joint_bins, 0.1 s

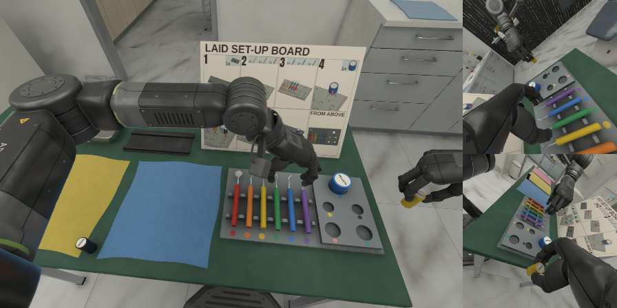R joints 43 90 -43 109 122 -69 -65, 346 -371 97, 0 0 -100, 24 97 0, 17, tips 15 29 124, 23 60 125, 6 61 125, -10 43 56, -22 42 51. L joints 88 20 -87 109 83 -55 5, 361 -96 103, 1 -1 -100, -8 100 -1, 58, tips 14 -10 125, 24 -83 125, 6 -83 125, -10 -40 66, -21 -39 60. Torso joints 283. Base. Head 6 49. Camera 93 5 517, 62 7 -78, 10 -100 -1

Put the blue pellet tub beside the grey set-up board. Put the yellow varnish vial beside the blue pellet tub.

129 124 129 131 124 127 133 5 128 128 128 128 128 128 128 128 128 128 128 128 128 128 128 127 142 129 141 129 129 124 155 128 128 128 128 128 128 128 128 128 128 128 128 128 128 128 128 128 128 128 128 128
